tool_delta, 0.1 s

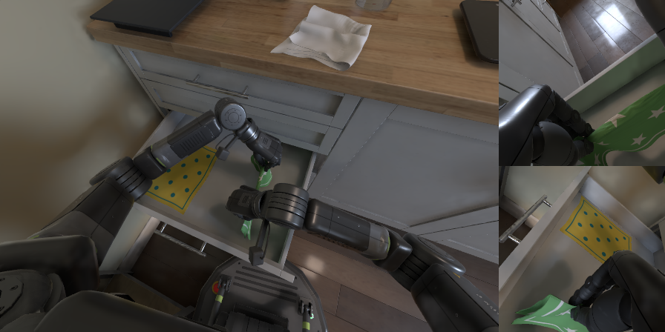R -54 540 126, 0 100 0, -90 0 43, 0, tips 13 38 125, 22 47 124, 5 50 126, -12 47 122, -28 49 109. L 20 540 280, 0 100 0, -94 0 35, 0, tips 14 -39 125, 24 -47 125, 4 -49 125, -13 -47 122, -28 -48 109. Base. Head 14 46. Camera 1155, -6 88 47, 100 7 0

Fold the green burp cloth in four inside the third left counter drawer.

R500513498t504524490i498489495m500493497r500500500l500500500 L497512500500498499500t504476490i495511495m501506497r500499500l500500500 B500500500
